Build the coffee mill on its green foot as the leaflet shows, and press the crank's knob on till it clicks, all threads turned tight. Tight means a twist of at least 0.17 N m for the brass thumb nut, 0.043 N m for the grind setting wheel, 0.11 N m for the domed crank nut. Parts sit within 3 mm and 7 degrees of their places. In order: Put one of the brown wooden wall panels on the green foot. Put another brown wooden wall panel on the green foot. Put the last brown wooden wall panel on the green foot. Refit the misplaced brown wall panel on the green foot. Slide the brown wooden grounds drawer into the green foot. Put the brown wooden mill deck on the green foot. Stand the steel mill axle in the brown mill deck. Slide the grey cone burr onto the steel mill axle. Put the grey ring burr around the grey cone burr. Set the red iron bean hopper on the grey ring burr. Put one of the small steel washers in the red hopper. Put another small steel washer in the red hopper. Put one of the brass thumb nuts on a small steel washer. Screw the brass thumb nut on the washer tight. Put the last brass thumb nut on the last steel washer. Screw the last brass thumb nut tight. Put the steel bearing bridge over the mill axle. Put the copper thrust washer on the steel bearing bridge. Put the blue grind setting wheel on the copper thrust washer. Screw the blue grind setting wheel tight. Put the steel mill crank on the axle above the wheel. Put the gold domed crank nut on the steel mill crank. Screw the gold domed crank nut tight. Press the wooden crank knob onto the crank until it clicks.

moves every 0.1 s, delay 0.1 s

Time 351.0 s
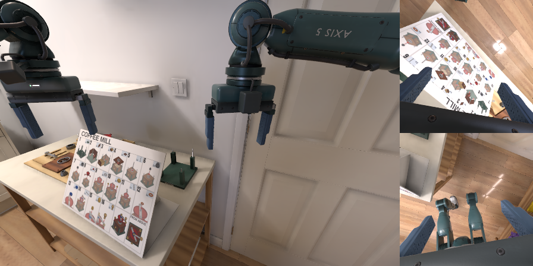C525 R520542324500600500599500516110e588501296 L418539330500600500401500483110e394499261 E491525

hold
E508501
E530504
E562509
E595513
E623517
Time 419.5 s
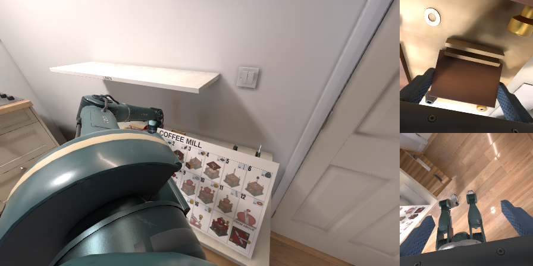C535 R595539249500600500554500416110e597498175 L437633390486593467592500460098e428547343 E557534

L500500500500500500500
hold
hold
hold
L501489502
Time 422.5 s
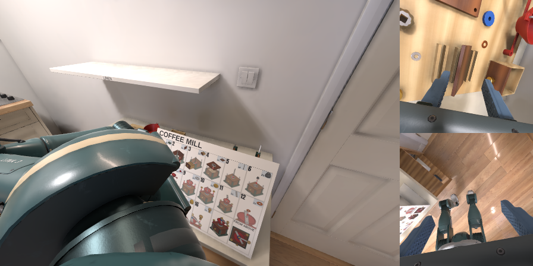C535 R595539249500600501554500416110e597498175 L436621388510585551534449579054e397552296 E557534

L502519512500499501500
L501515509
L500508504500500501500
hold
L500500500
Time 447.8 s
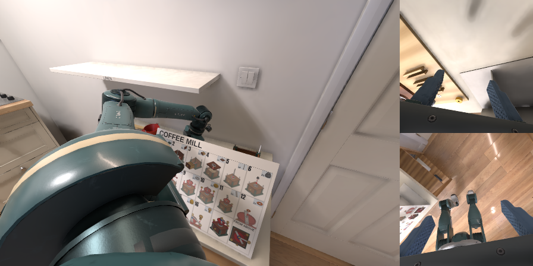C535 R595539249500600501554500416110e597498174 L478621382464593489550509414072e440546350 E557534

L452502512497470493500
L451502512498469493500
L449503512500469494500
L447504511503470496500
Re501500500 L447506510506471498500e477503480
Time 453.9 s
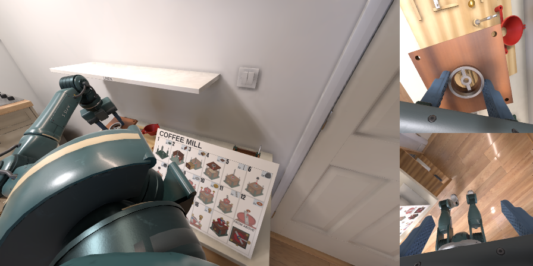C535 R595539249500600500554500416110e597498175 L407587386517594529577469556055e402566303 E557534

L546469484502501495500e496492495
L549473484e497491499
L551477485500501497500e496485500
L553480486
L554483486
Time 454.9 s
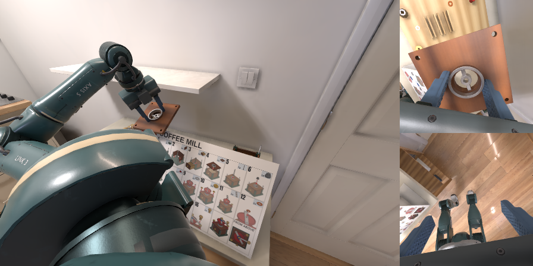C535 R595539249500600500554500416110e597498175 L460564372521593531576464554055e401552309 E557534

L555493492500500502500
L555494494500500502500
L555496495500499503500
L555498496501499504500
L555501497501499505500
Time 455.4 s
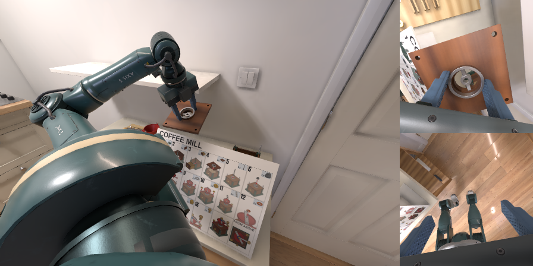C535 R595539249500600500554500416110e597498174 L490560368515594531577469555055e414543331 E557534

L554504498500499505500
L553510497498499505500
L552516495497500505500e557502527
Re500498500 L547525491493500505500e549502519
L540533488490500505500e540505512
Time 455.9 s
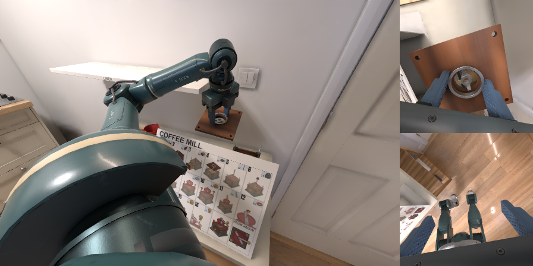C535 R595540249500600500554500416110e597498174 L519567366505596528579479557055e444543352 E557534

L531541486487500503500e528508508
L522547485485500502500
L512551488486500501500
L504551494489500500500
L498542500493500500500
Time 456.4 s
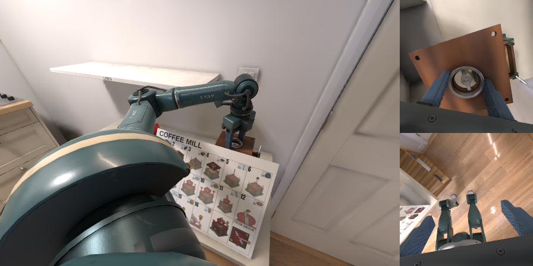C535 R595539249500600501554500416110e597498174 L532591360499600505580498560055e458547356 E557534

L496529503
L497514503499500500500
hold
L500499500
hold
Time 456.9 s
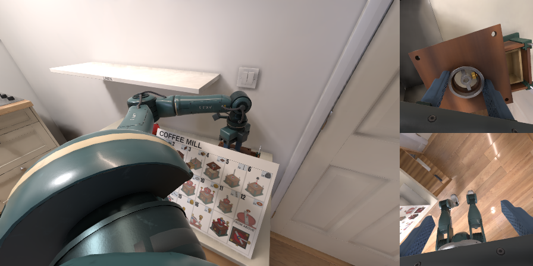C535 R595539249500600501554500416110e597498174 L531601361499600500580500560055e456550356 E557534

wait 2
L507500506
L516500512
L526500518501500500500
L531499523
L533499525
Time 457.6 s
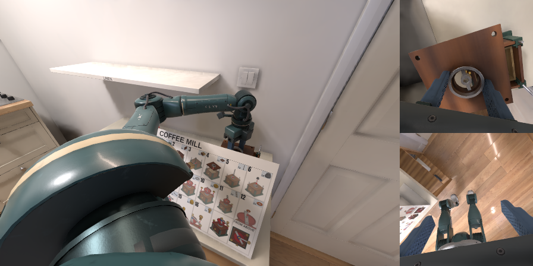C535 R595539249500600500554500416110e597498174 L537602365499600500580501560055e463551357 E557534

L531500523501500500500
L522504517
L513507510
L506507505
L502506501
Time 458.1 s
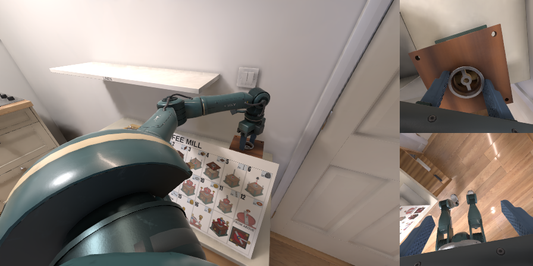C535 R595539249500600500554500416110e597498174 L550603375499600501580501560055e478553357 E557534

L500506500
L499506499
hold
L500500500
hold
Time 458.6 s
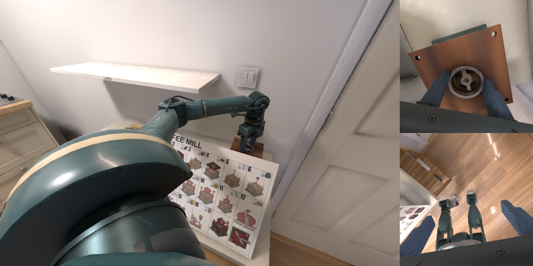C535 R595539249500600500554500416110e597498174 L550606376499600501580500560055e478555357 E557534

hold
L500510500e500500500
L500521500e502503500
L500525500
L500521499
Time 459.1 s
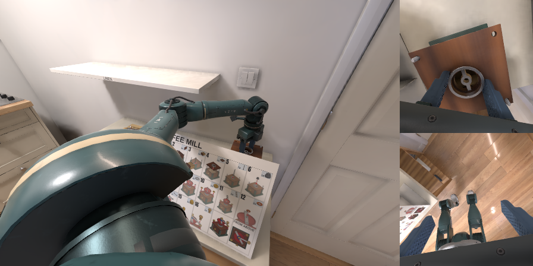C535 R595539249500600500554500416110e597498174 L550612376499600501580500560055e478555357 E557534

L500513499
L500507500500500500510
L500503500500500500507
L500501500
hold
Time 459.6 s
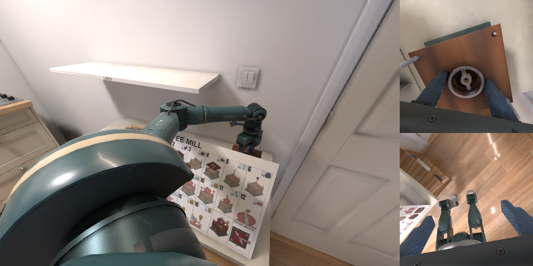C535 R595539249500600501554500416110e597498174 L550618376499600501580500560062e479557356 E557534

hold
hold
L498490499501502500500
L496479498503506500500
L492468495507513500500
L486462491511519501460
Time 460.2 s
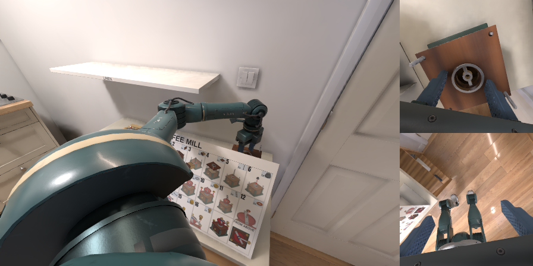C535 R595539249500600500554500416110e597498174 L549612375499600504584498555062e477556357 E557534

L481457489514523501500
L477456489515524501500
L474456490515523501500
L471457491514521501500
L467459492512517500500
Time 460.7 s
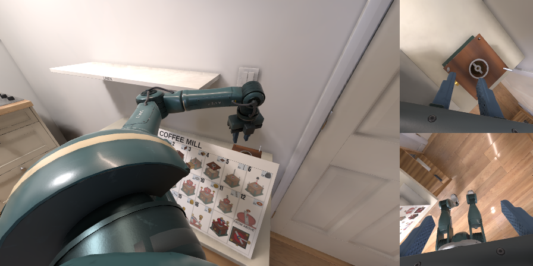C535 R595539249500600500554500416110e597498175 L538588370505595530598491515031e463548357 E557534

L463461494510513500500
L459466496507510500500
L456471499505507500500
L452475501
L450479503501501501500
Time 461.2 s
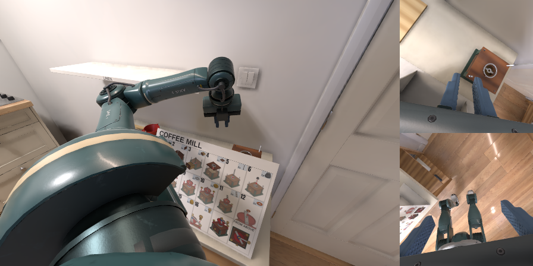C535 R595539249500600500554500416110e597498174 L516570367513590542599489493022e440543351 E557534

L448484505500501502500
L447489506500500503500e459503469
L446493508500500504500e462506467
L446496509500501506500e467506466
L445500510500502507500e470506464
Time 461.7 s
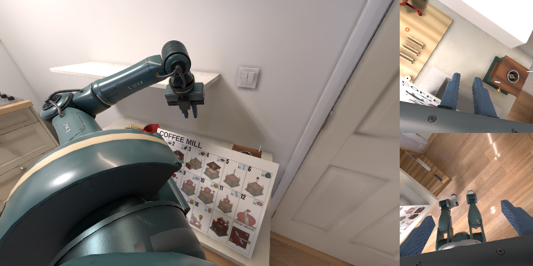C535 R595539249500600501554500416110e597498174 L488563370509590542599494491022e417543334 E557534

L445503511500502507500e472508463
L446507512500503506500
L447510512500503506500
L448513512499502505500
L450516512499502503500e487508468
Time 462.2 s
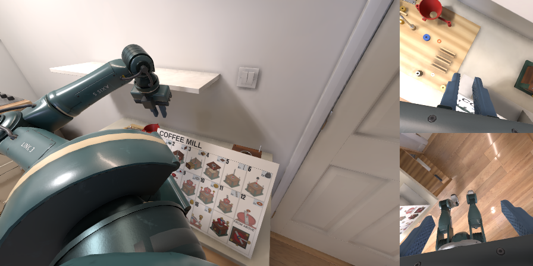C535 R595539249500600501554500416110e597498174 L458566375501591541599505486022e403546314 E557534

L451520512499502502500e490511471
L453524512498501500500
L455526513498501499500
L457528515498501498500
L459530517499502497500e499513490
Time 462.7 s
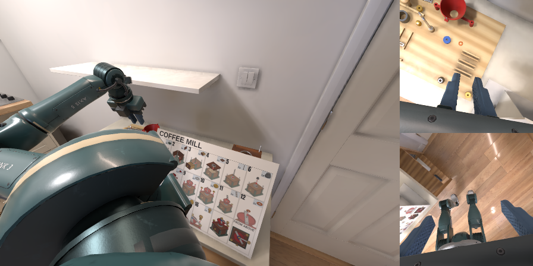C535 R595539249500600501554500416110e597498174 L433579382502593538598504483022e398551299 E557534

L461531520499502497500e501514497
L464531523500503497500e503512505
L466531527501504498500e504509511
L469530531502505499500e506508518
L471527535502506500500e509506525
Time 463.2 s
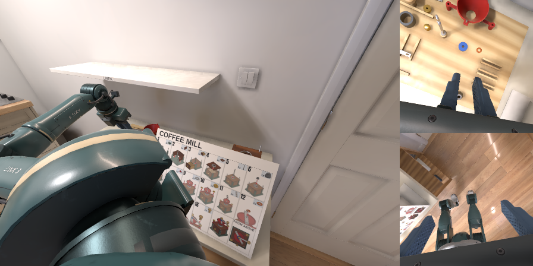C535 R595539249500600501554500416110e597498174 L412596394510593536597499478022e399557299 E557534

L475523541502507500500e514505535
L479518545503506500500e518501543
L485511547503505500500e523497547
L490504547502504501500e530492551
L496498541
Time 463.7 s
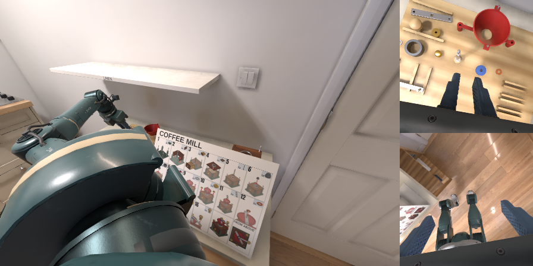C535 R595539249500600501554500416110e597498174 L401606415515591538594498467022e407558318 E557534

L500494532501501500500
L501494520
L501496509
L501498502501500501500
hold
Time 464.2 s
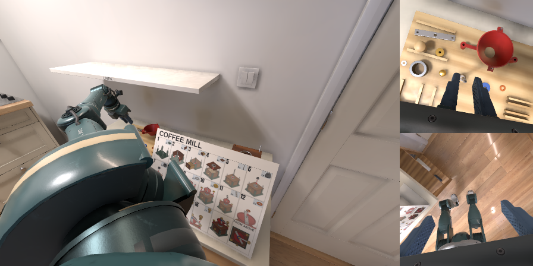C535 R595539249500600501554500416110e597498174 L400605427515591539594499465022e420553336 E557534

L500500500
hold
L501508501499501500500
L501517500499502500500
L501520500
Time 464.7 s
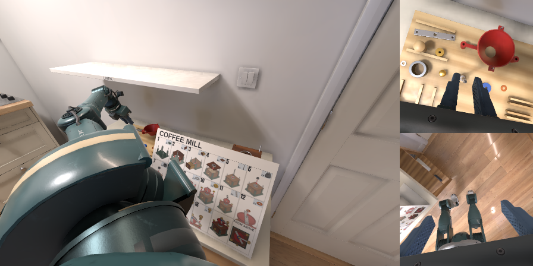C535 R595539249500600501554500416110e597498175 L400607427515591538593499464022e420553336 E557534

L500519500500501500500
L500512500
hold
hold
L500500500500500500478
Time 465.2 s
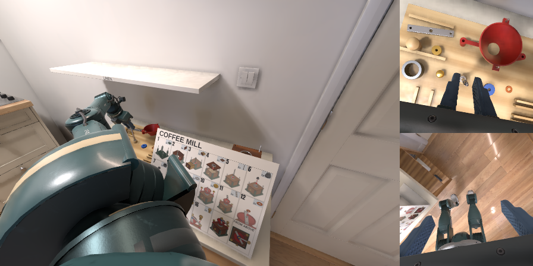C535 R595539249500600501554500416110e597498174 L400614427516591538593499463022e422556338 E557534

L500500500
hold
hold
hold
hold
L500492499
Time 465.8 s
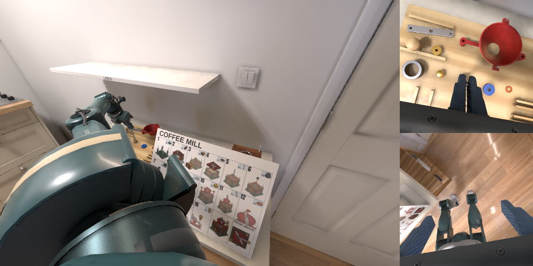C535 R595539249500600501554500416110e597498174 L400613427516591538593499463004e422556338 E557534

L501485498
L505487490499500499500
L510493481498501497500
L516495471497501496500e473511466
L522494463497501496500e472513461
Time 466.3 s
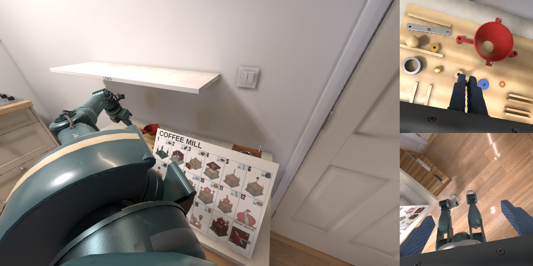C535 R595539249500600500554500416110e597498174 L402609423517591537593497463006e415555331 E557534

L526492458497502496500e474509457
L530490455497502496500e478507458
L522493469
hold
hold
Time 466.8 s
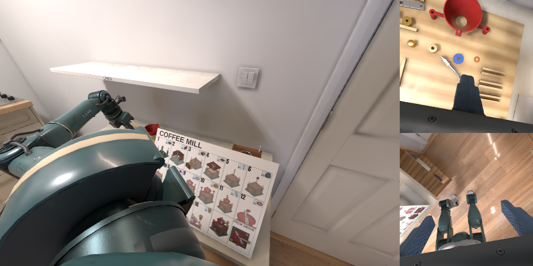C535 R595539249500600500554500416110e597498175 L415604403523592533592491461000e403560311 E557534

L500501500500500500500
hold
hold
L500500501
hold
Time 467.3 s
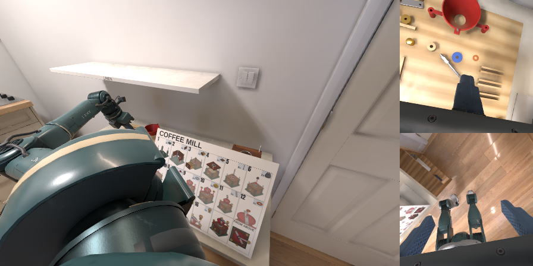C535 R595539249500600501554500416110e597498175 L415605403523592533592491462000e403560310 E557534

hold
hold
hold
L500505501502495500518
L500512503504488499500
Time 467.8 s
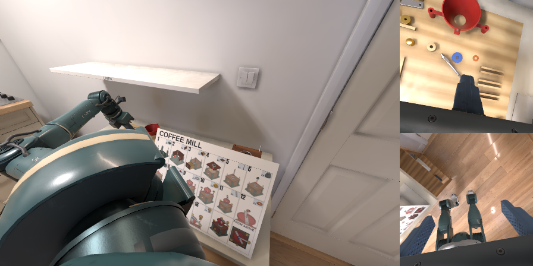C535 R595539249500600501554500416110e597498174 L415605403523592533592491461000e403560310 E557534

L499518504506482500500
L499522505508478500500e498513486
L498524505509475501500e499514486
L498525505509474501500e500512490
L498525504509475502500e502512494
